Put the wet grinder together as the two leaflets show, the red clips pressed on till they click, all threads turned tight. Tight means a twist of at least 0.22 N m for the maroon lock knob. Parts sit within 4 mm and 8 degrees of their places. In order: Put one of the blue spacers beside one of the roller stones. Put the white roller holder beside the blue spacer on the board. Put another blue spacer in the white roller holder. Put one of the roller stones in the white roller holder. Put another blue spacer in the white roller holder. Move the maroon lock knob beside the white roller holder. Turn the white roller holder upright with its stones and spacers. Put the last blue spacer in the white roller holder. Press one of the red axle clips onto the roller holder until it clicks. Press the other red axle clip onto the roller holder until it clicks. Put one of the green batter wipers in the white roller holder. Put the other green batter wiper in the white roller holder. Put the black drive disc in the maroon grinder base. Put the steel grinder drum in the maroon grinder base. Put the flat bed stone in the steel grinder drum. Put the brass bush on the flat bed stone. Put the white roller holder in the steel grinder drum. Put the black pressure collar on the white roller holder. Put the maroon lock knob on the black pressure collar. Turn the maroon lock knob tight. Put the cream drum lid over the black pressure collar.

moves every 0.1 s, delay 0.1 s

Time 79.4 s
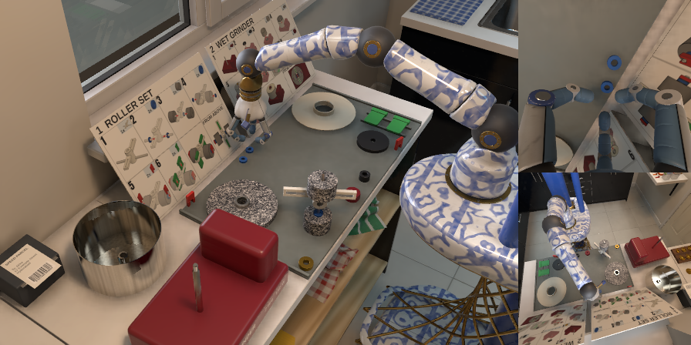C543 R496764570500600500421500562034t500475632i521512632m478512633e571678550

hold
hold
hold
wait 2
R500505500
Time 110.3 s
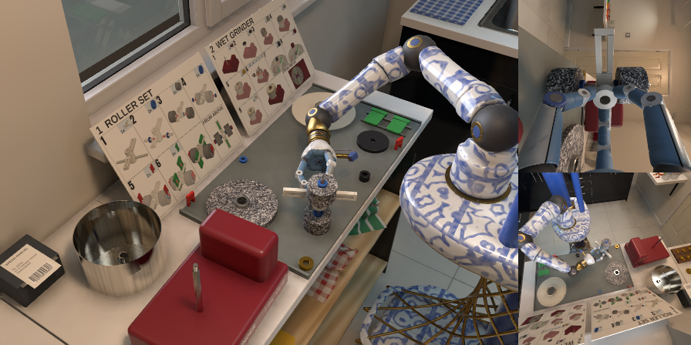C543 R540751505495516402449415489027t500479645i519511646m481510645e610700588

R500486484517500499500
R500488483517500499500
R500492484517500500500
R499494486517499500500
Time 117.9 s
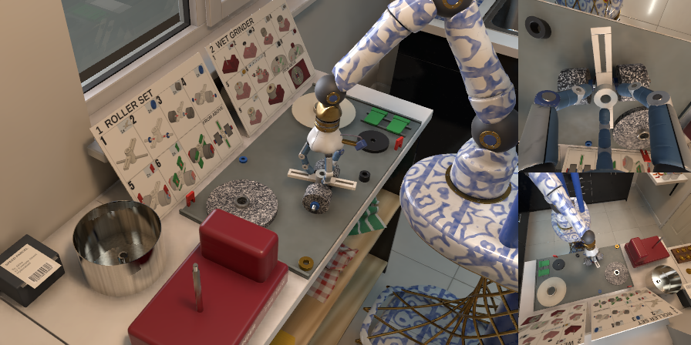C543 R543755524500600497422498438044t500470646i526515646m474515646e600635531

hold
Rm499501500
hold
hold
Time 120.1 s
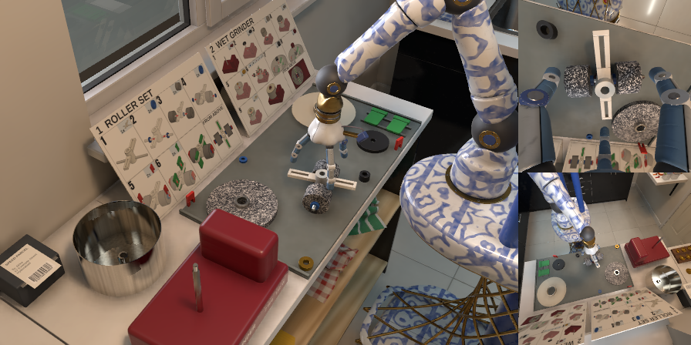C543 R543749524500600497422498438142t500421648i569540647m431540647e604633529

hold
R498500502500501500500t500507500i495497500m505497500
R495499504500503500500t500513500i490494500m510494500
R493498505500504500500t500513500i491494500m510494500
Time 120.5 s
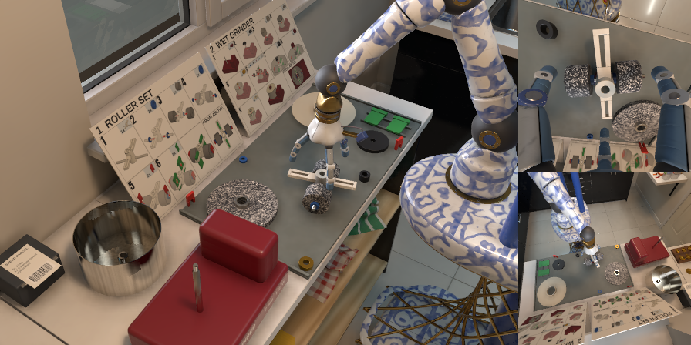C543 R543749525500600497421498439141t500421647i568539647m433539647e604633529

R492497505500505500500t500509499i491495499m509494499
R489497507500507500500t500506500i491495500m509494500
R485497510500510500500t500505500i491495500m510494500
R482497513500512500500t500505500i490494500m511494500
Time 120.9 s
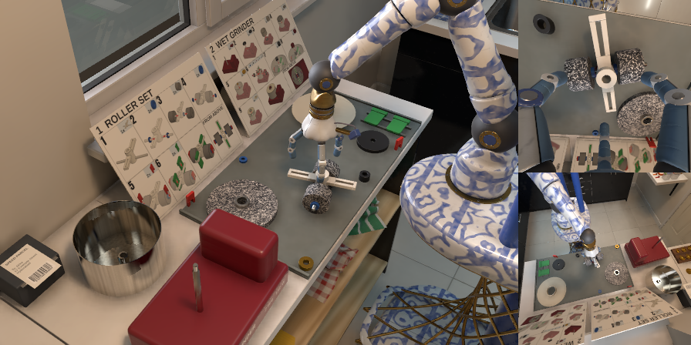C543 R537747528500600497415498448110t500435647i554531647m447530647e601635531

R480496513500513501500t500506500i491495500m510494500
R480496514501513501500t500508500i491495500m510494500
R479497514501513500500t500508500i490494500m511494498
R478499514501514500500t500509500i490494497m511494494
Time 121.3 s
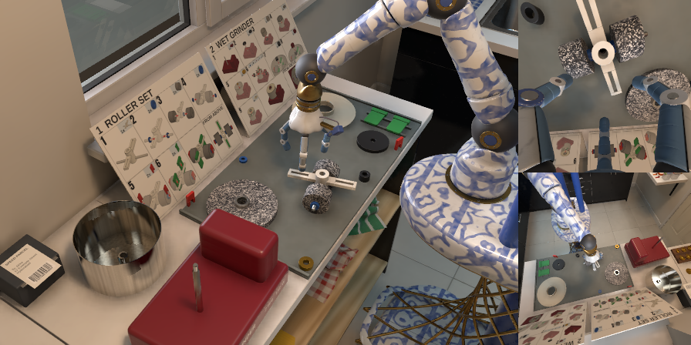C543 R530746533499600498407498463090t500442647i545526647m457524647e598637532

R478499515500514501500t500509500i490494493m510494490
R479499515500514501500t500509500i490494489m511494488
R479500515501514501500t500510497i490494488m510495491
R478502515501514501500t500511492i490494492m508495495
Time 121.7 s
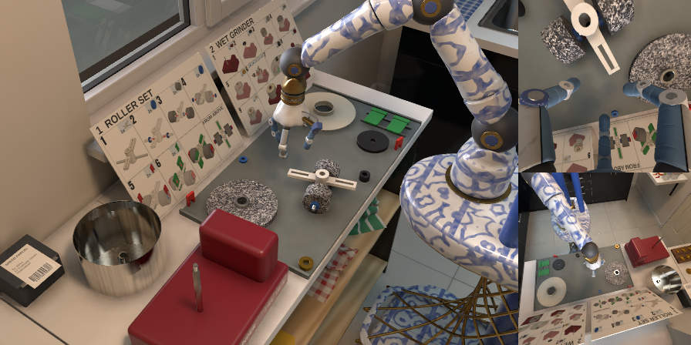C543 R519745540498600498401498486057t500455646i530517636m473516634e590643534

R478503514501514501500t500512489i492496497m502499499
R478504515501514501500t500512489i497498499m503498500
R478506515501514501500t500510493i497499500
R478508515500514501500t500508497
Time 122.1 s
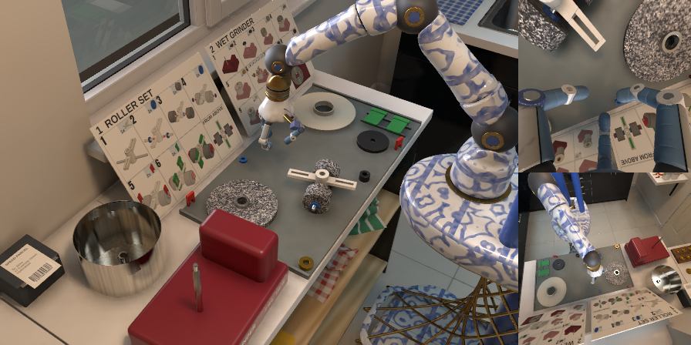C543 R509747547497600500400497507039t500470633i523513633m477513633e583649535

R479509514500514501500t500502502i497498499m503499499
R479511514501514501500t500501501i490494494m510494494
R479513514501513500500t500497499i500499500m499500500
R480514513501512501500t500503498i502501501m498501501
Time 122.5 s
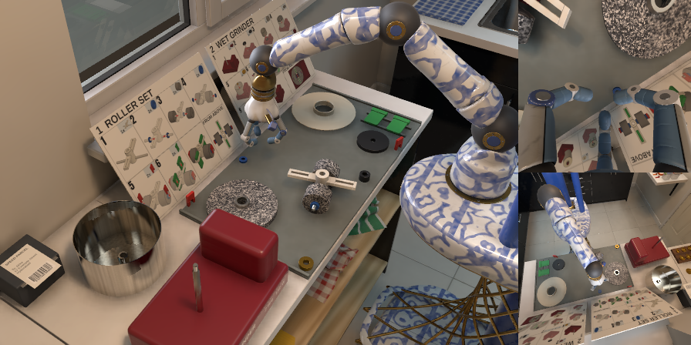C543 R500752553497600500404497527028t500473634i517510630m483510630e575659537

R482515513501512501500t500502499i505503503m495503503
R484515511501511501500
R485516509500509501500t500501500
R489515507500507501500
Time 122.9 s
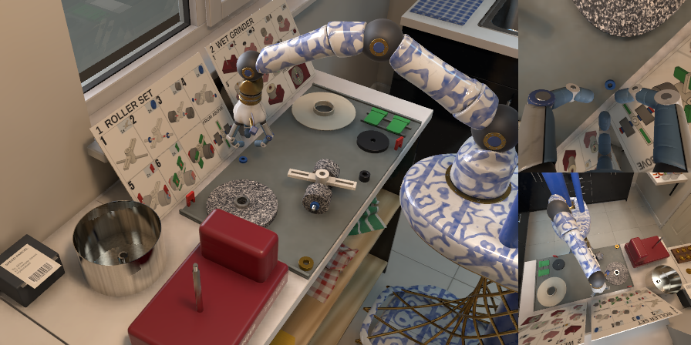C543 R493758558496600501410496543034t500475633i521512633m479512632e569669538

R493512505501505501500
R496510503
R498509502500501500500
R499507501
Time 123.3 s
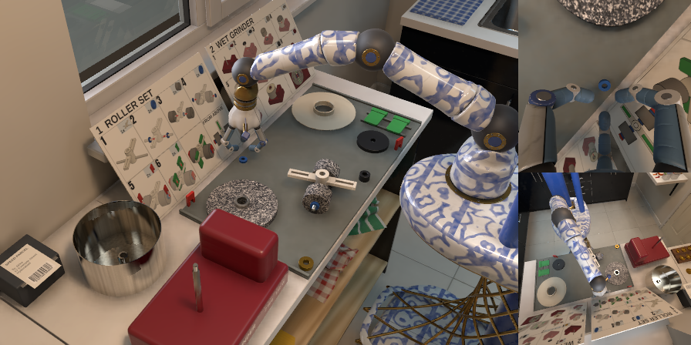C543 R491763559496600502412495547033t500475633i521512633m479512632e567673538

R500504500
R500502500
R501502500
hold
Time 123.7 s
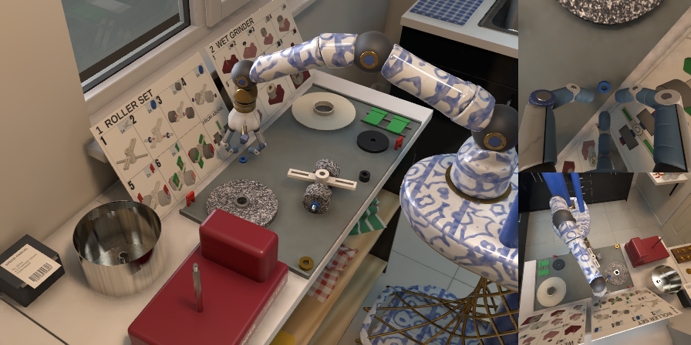C543 R491765559496600502412496547033t500475633i521512633m479512632e566675538

R500500500
hold
hold
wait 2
R500505499
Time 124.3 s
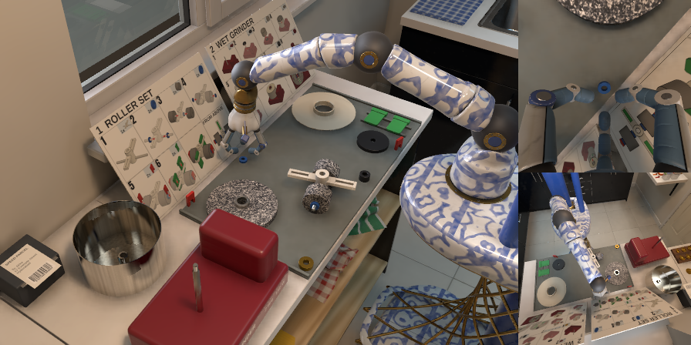C543 R491765559496600502412496547033t500475633i521512633m479512632e566675538

R500512499
R499518500
R499521500
R500517500
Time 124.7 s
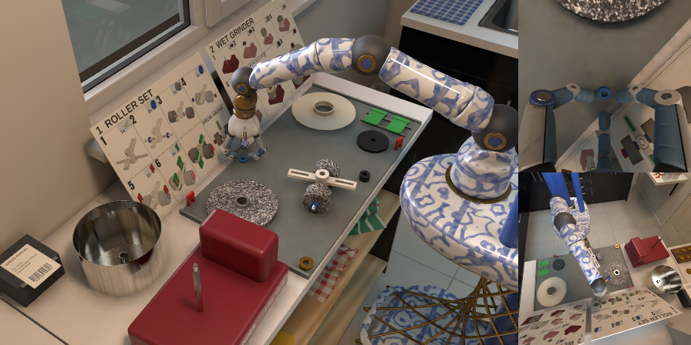C543 R490772559496600502412496547033t500475633i521512633m479512632e565679539

R501512499
R501506500
R500503500
hold
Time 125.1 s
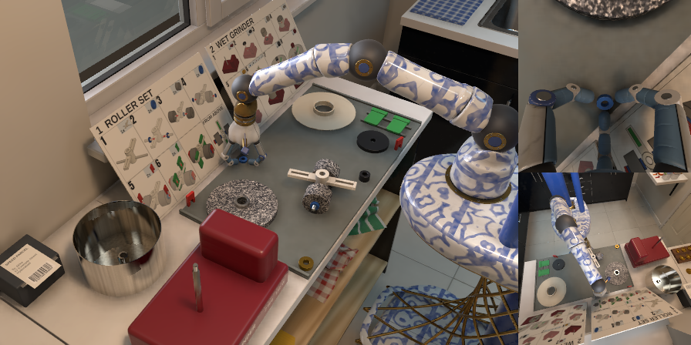C543 R490775559496600502412496547033t500475633i521512633m479512632e564680539

hold
hold
hold
R500501500
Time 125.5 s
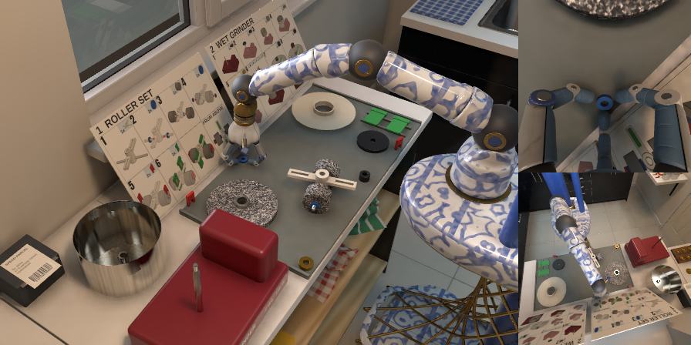C543 R490775559496600502412496547033t500475633i521512633m479512632e564681539

R500502500
R500500500
hold
hold
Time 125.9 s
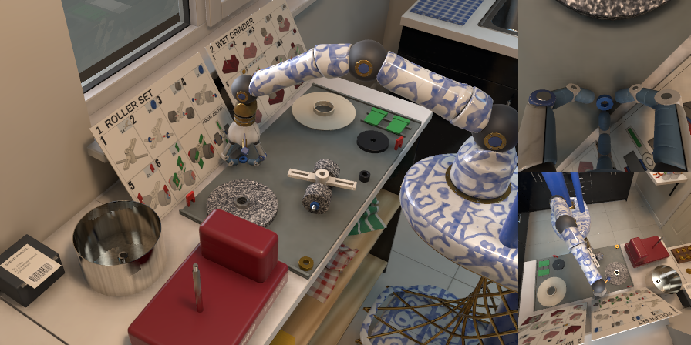C543 R490775559496600502412496547033t500475632i521512633m479512632e564681539

hold
hold
Rt500499501
Rt500501501i499499500m501500500
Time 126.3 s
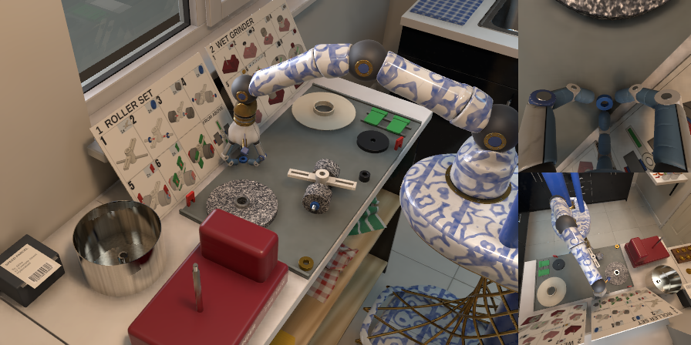C543 R490775559496600502412496547033t500475632i521512633m479512632e564681539

Rt500505500i496497500m504498500
hold
R500500500t500504500i495498500m504497500
Rt500503500i495498500m504497500
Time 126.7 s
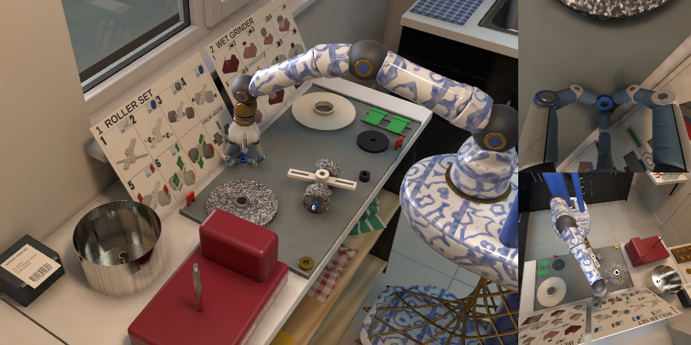C543 R490775559496600502412496547024t500480632i518510633m482510633e564681539

Rt500503500i495498500m504497500
Rt500503500i495497500m504498500
Rt500500499i498499499m502499499
R500501500t500501498i496497496m504498497
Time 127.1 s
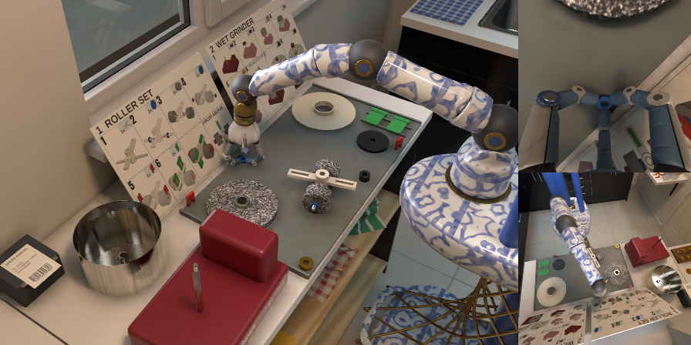C543 R490775559496600502412496547019t500482633i515509634m484509633e564680539

Rt500502498m505498496
R500501500i496498497
Rm504499498
R500501500
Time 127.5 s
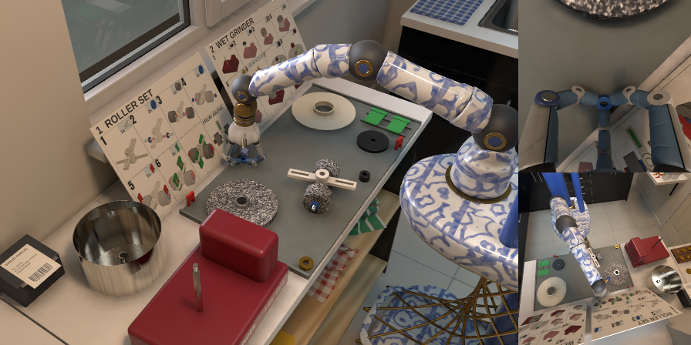C543 R490776559496600502412496547019t500481632i515508632m485508632e564681539

Rm503498498
hold
R500501500
hold
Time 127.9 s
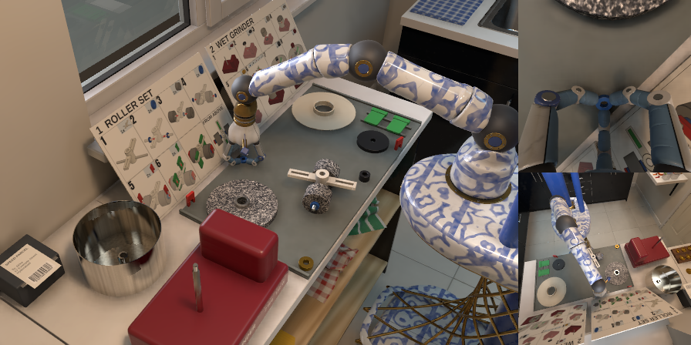C543 R490776559496600502412496547019t500482632i515508632m485508632e564681539

hold
hold
hold
hold
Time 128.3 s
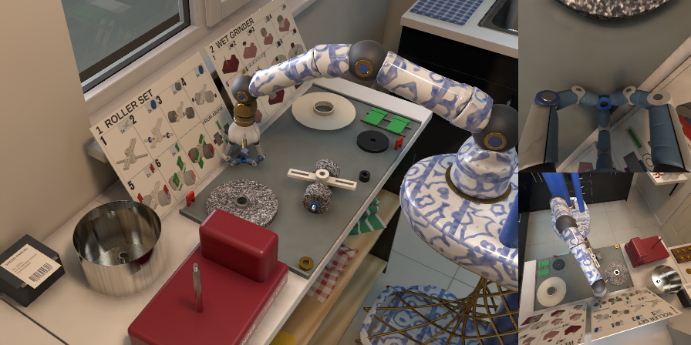C543 R490776559496600502412496547019t500482632i515508632m485508632e564681539

R500496500
R500491500
R500485500
R502482500499501500500
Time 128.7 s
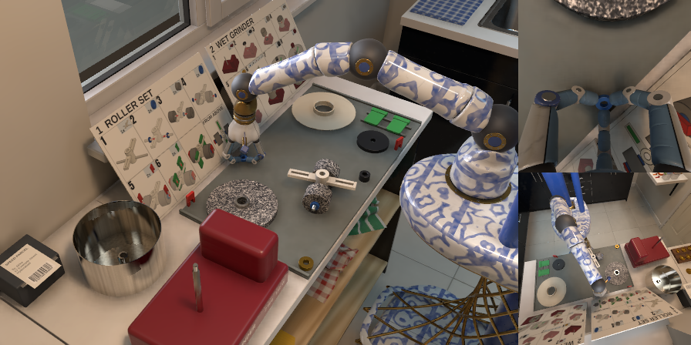C543 R490772559496600502412496547019t500481632i514508632m484508632e565679538

R510480500494506498500
R520479500488510495500
R527479500483514493500
R530481499480515492500
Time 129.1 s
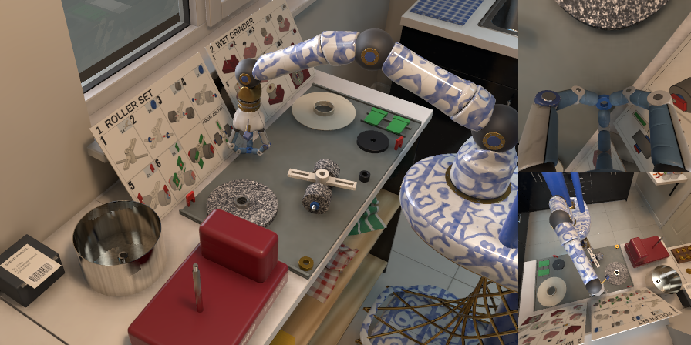C543 R496765558500600491417505556019t500481632i514508632m484508632e568675541

R531483499479516492500
R531484500479516492500
R532487500480516492500
R532491499479516491500
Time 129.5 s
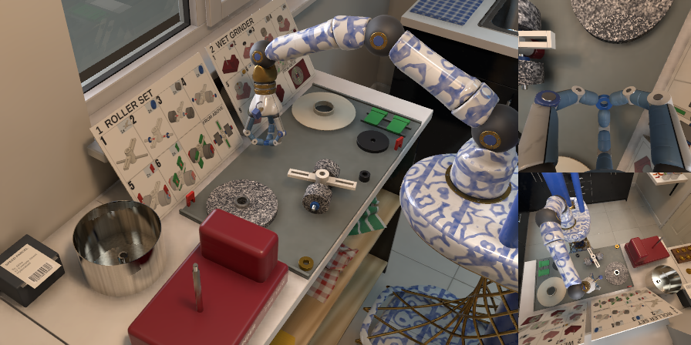C543 R509758557505592462434531568019t500481632i514508632m484508632e575671551

R533494499479516491500
R532497499479516492500
R532498499479516492500
R532499499479515492500
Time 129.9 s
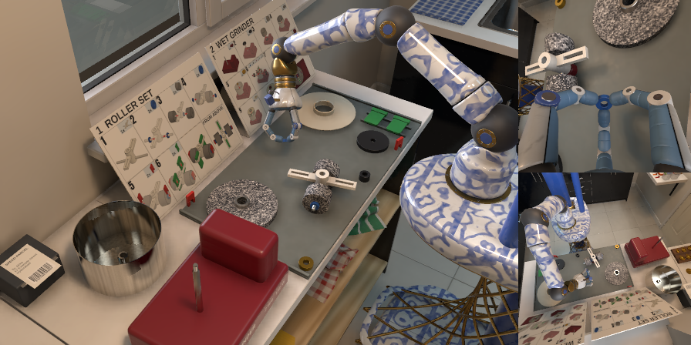C543 R524755556502574433458561567019t500481632i514508632m484508632e585670563

R533500499479515492500
R533502498479516492500
R533504498480516492500
R532505498480515492500
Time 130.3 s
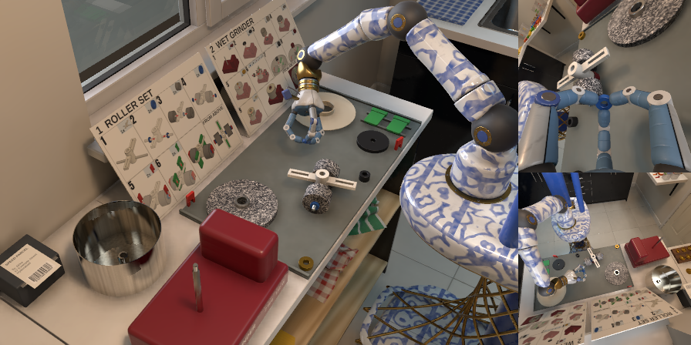C543 R538755554491551415480583552019t500481632i514508632m484508632e595672572

R532506498480515492500
R532508498480515492500
R530510497482514492500
R525512496484512493500
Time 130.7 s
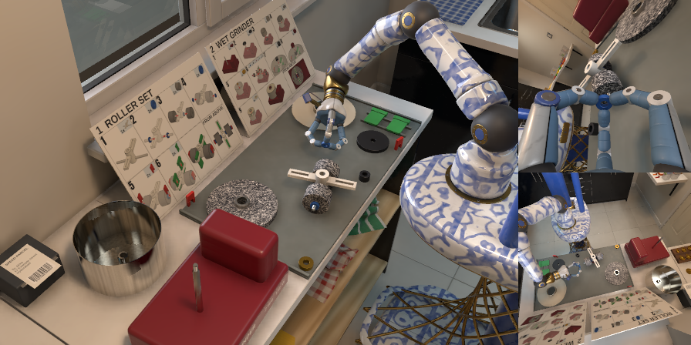C543 R551758553475527407500596528019t500481632i514508632m484508632e605677581

R515513495490507496500
R506514495496503499500
R501510496
R500505497
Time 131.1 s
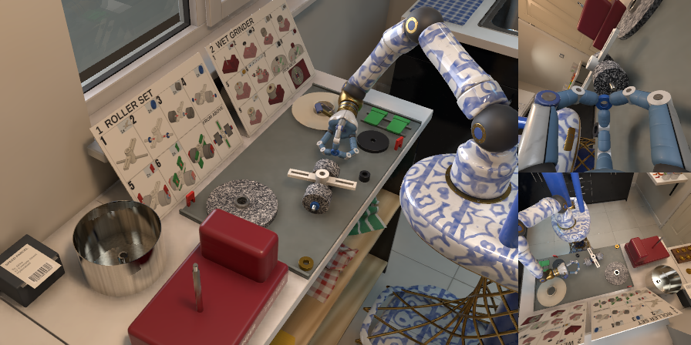C543 R555763551469519407505598519019t500481632i514508632m484508632e608683584

R499502499
hold
R500500500
hold
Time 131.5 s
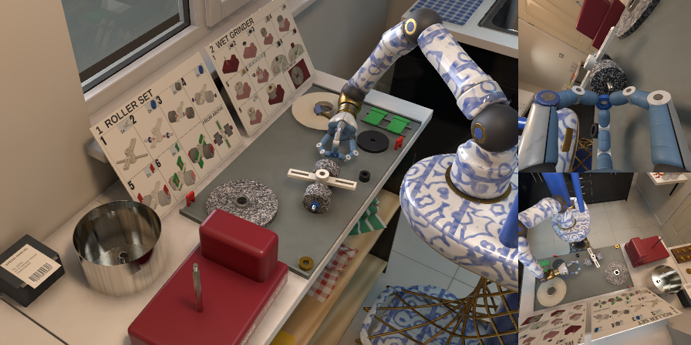C543 R554764551470520407505598519019t500481632i514508632m484508632e608683584

hold
hold
R498503498499499500500
R495505495
R493508492499499500500
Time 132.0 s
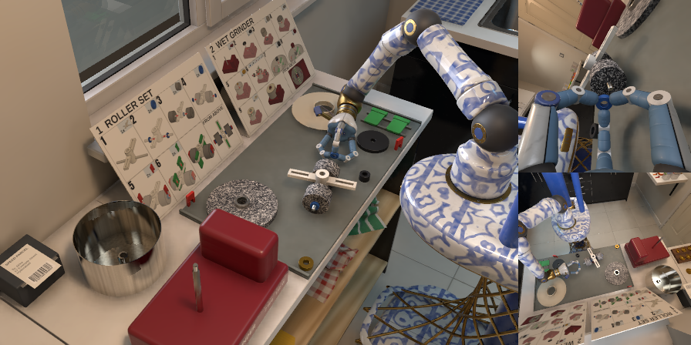C543 R554765550470519406505598518019t500481632i514508632m484508632e607684584

R493509491499499500500
R494507491499499500500
R495504492
R496501492
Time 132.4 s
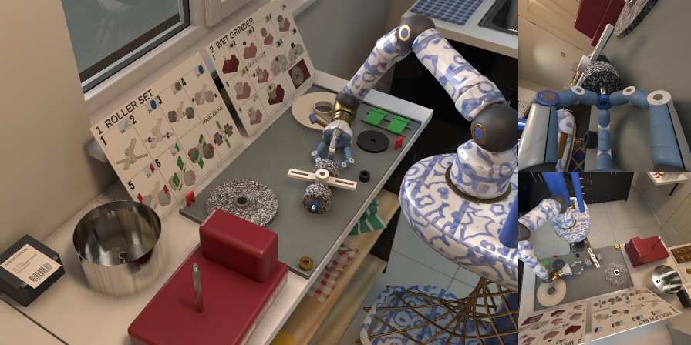C543 R551768546472518406505598517019t500481632i514508632m484508632e604688584

R497500492
R498500492
R498500493
R498500492
